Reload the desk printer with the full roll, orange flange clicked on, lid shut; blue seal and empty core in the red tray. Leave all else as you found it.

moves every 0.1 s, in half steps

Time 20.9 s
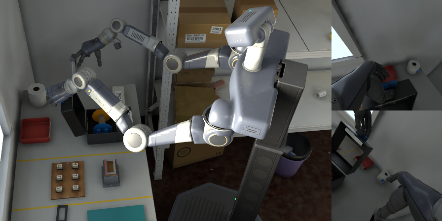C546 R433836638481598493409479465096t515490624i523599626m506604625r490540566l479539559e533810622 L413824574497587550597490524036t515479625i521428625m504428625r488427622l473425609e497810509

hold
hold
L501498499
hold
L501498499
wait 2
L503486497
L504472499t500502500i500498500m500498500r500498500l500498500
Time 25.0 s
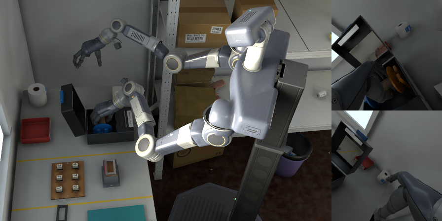C546 R433836638480598493409479465096t515490624i523599626m506604625r490540566l479539559e533810623 L452871584486599498598514515031t515477625i521430626m504430626r488429622l473427609e509830513

Lt500498500i500502500m500503500r500502500l500502500
Lt501491498i500505499m500503499r500501499l500505500
Lt502479494i500513497m500508498r500503499
Lt503467487i499519494m500511496r500504499
Lt503466486i499519494r500504499
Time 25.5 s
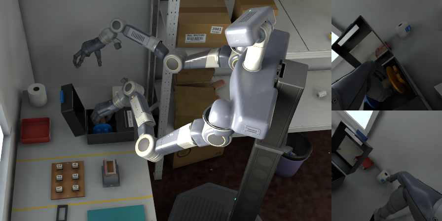C546 R433836638481598493409479465096t515490624i523599626m506604625r490540566l479539559e533810623 L452871584486599498598514515023t515472624i521434625m504433625r487433621l472436609e509830513

Li499519493m501511496r500505499l500501500
Lm501511496
Li499520493r501505499
hold
hold
L504490499
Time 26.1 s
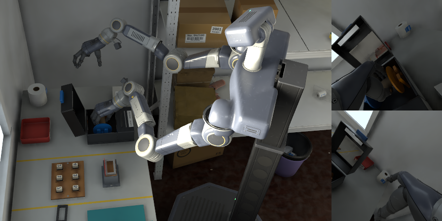C546 R432836638481598493409479465096t515490624i523599626m506604625r490540566l479539559e533810623 L452871584486599498598514515023t515471624i520434625m504433625r488433621l472437609e509830513

L504478499
L501456499
L503436497
L503424489507504499500e481478485
R504498496 L504424475514508498500
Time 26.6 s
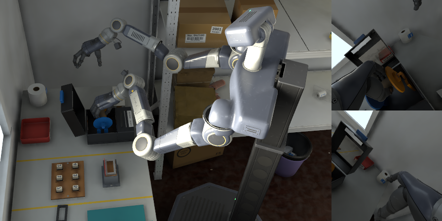C546 R433836638480598493409479465096t515490624i523599626m506604625r490540566l479539559e533810623 L453858584486599500598514514023t516472624i520434625m504434625r488434622l472437609e506827512

R511496482497502500500 L506442451529516496500
R520494463493504498500 L510462428543524493500
R534492434487508495500 L512470416550530492500
R546490412482512495500 L512474413553532492500e584560388
R553490400480514496500 L509486415554532494500e598554408
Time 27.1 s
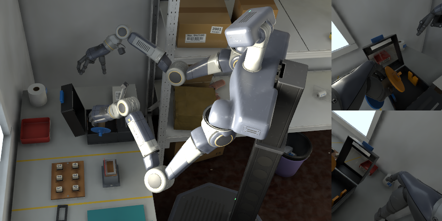C546 R440834622482597484406478474096t515490624i523599626m506604625r490540566l479539559e537822614 L455847565499590544600505492023t516472624i520434625m504434625r488434621l472437609e518839484

R556490398479514495500 L504500418554530494500t501468487e599548434
R557490396478514493500 L494520419556530493500
R556490398478514493500 L488540422553530492500
R554492396478514493500 L486548434547526495500
R551494396478512493500 L487550453537520499500
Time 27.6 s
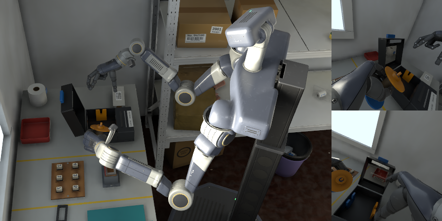C546 R455832593483593467403479491096t515490624i523599626m506604625r490540566l479539559e546836599 L453855546520560578595508470023t516472624i520434625m504434625r488434621l472437609e539848474

R541504397479512495500 L493550477521512500500
R527518399479512495500 L497546494508506500500
R509536400479512495500 L501536504
R496550401480512493500 L501524504
R489558407485512495500 L500510503
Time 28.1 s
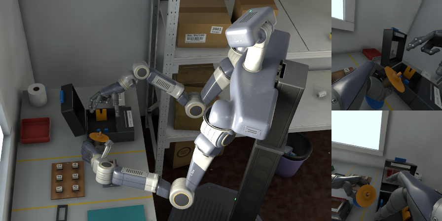C546 R458840564483586452401484506096t515490624i523599626m506604625r490540566l479539559e556844588 L452865544523554581594510467023t516472624i520434625m504434625r488434621l472437609e540850477

R488558419487508498500
R493548444492504500500 Lt500468487i500519494
R496532469
R498516489497502500500 L504498502
R501504499
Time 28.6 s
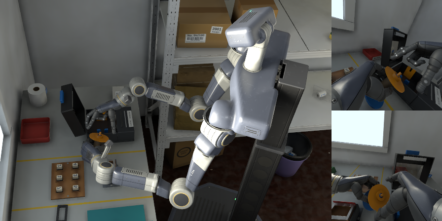C546 R455850553482584448402486511096t515490624i523599626m506604625r490540566l479539559e560846585 L452865544523555581594510467023t515472624i520434625m504434625r488434622l472437609e540850477

hold
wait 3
R503496503 L503496503
hold
L503498503
R503498503 L503498503
